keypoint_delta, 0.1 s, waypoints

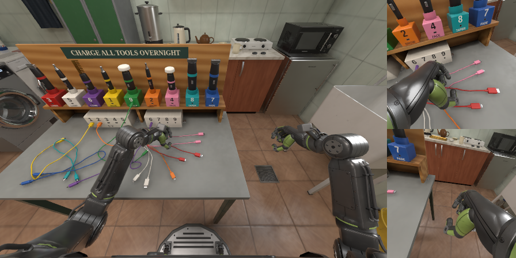R 338 443 346, -43 89 17, 28 -5 96, 17, tips 17 25 107, 17 69 107, 6 44 74, -10 40 66, -21 39 60. L -105 479 383, 46 89 5, 4 3 -100, 17, tips 17 -25 106, 17 -69 107, 6 -44 75, -10 -40 66, -21 -39 59. Base. Head 0 46. Camera 556, 0 72 70, 100 0 0

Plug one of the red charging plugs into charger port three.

R499500500499500496502499504t500500500i500500500m500500499r500500500l500500499 L560505503494500482509500472t500500500i500501500m500500500r500500500l499500499 B500500499 E499500
